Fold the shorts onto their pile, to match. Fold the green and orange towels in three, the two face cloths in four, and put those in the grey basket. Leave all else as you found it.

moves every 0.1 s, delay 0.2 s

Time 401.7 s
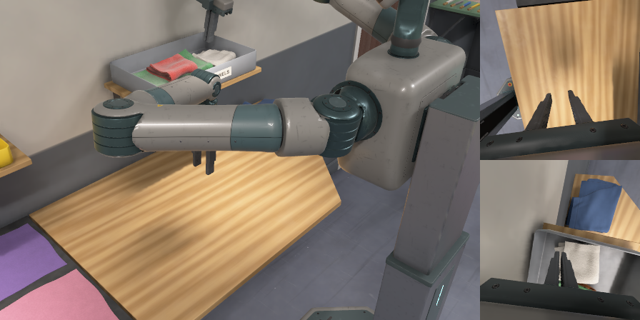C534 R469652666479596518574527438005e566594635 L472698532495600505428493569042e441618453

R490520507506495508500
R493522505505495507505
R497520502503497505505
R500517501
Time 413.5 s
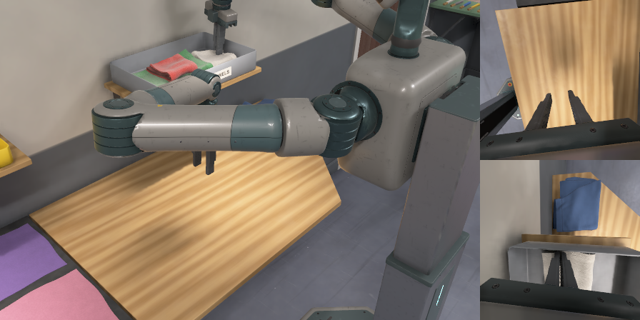C534 R478663665490599513562516423004e569598639 L472698532495600505428493569042e441618453

R502454499506499506500
R502453497507499507500
R502453496508499508500
R502453494508498507500
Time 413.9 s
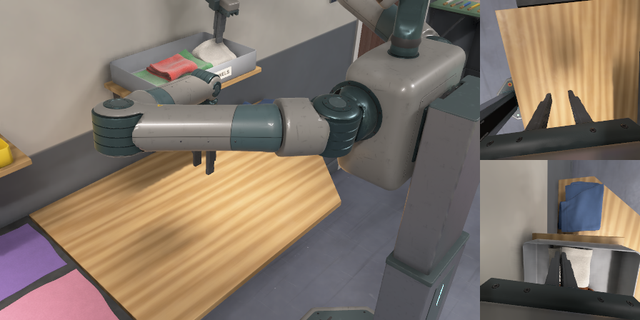C534 R478650665485597518562524425004e572590638 L472698532495600505428493569042e441618453

R503453493508498507500
R503454491507498507500
R504454490508498507500
R505454490508498507500
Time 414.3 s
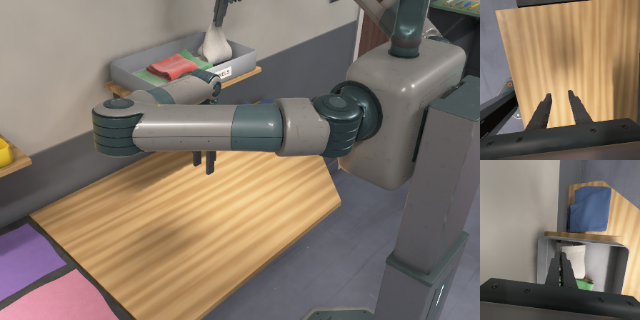C534 R478635663477593528561536429003e578581638 L472698532495600505428493569042e441618453

R507455488508498507500
R508456486507498508500
R511457484507498508500
R513458483507498508500e521477495
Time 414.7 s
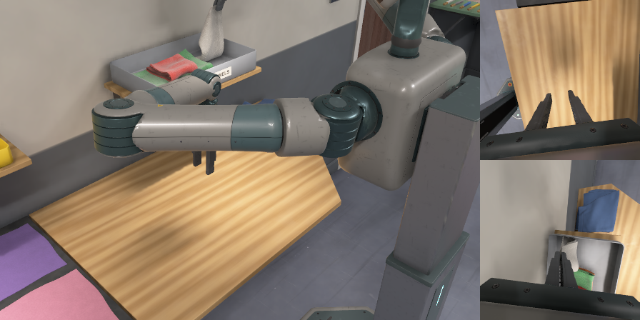C534 R479619660469588536559547434003e584573637 L472698532495600505428493569042e441618453

R514459480507498507500
R515461478507498507500
R517463476507497507500
R519465474506497506500
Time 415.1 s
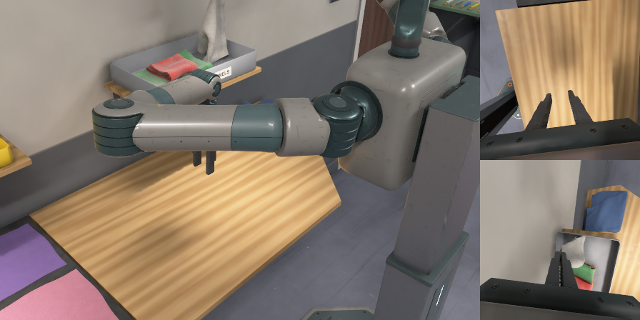C534 R483605654460581542556558441003e593565635 L472698532495600505428493569042e441618453

R520468473505497505500
R522470471504497504500
R523474469503497504500
R524477468503497503500
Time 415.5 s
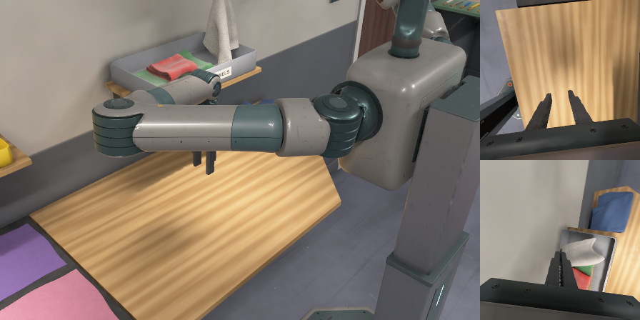C534 R488594645453575547553566447003e601558633 L472698532495600505428493569042e441618453

R522483472502498503500e517487494
R518488477
R512494486501499501500
hold
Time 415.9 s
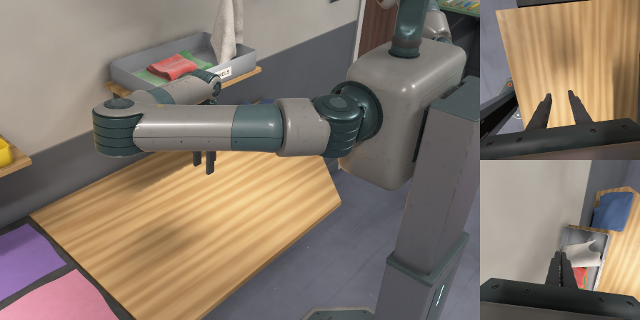C534 R495587634449571548552570451003e608553631 L472698532495600505428493569042e441618453

hold
hold
hold
R502499499
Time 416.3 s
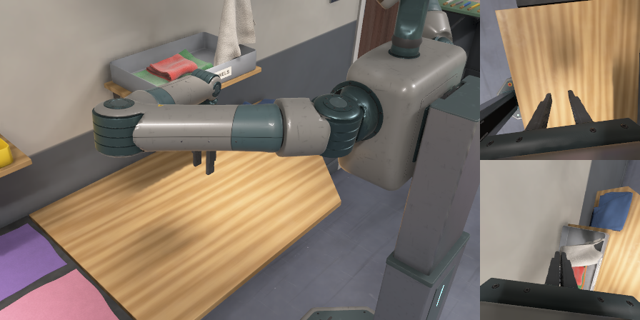C534 R497586632449571548552571452003e610551630 L472698532495600505428493569042e441618453

hold
hold
R501499499
hold
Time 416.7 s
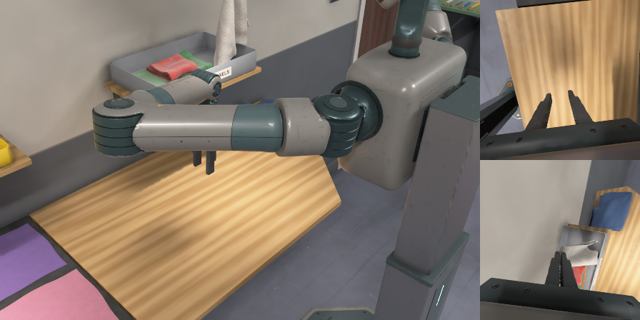C534 R497586632449571548552570452003e610551630 L472698532495600505428493569042e441618453

hold
hold
hold
hold
